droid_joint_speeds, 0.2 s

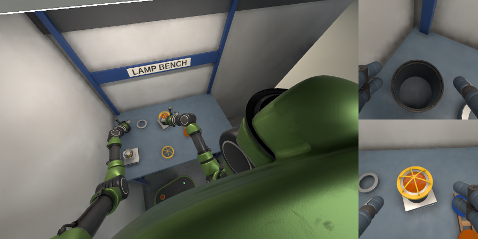R joints 6 -13 119 43 -66 71, 541 -200 233, 72 -9 -69, -13 -99 0, 92, tips 0 -55 145, 12 54 146, -12 54 146. L joints -6 19 58 54 -34 53, 741 135 101, 74 14 -65, 19 -98 0, 94, tips 0 56 145, 12 -55 147, -12 -55 146. Torso joints 781. Base. Camera 93 -34 953, 46 -26 -85, -49 -87 0

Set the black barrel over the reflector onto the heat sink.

[0.00, 0.00, 0.00, 0.00, 0.00, 0.00, 0.27, 0.000, 0.000, 0.000, 0.000, 0.000, 0.000, 0.000, 0.000, 0.000, 0.00, 0.20, -0.68, 0.69, 0.23, -0.80, 0.25, 0.000, 0.000, 0.000, 0.000, 0.000, 0.000, 0.000, 0.000, 0.000, 0.000, 0.000, 0.000, 0.00]
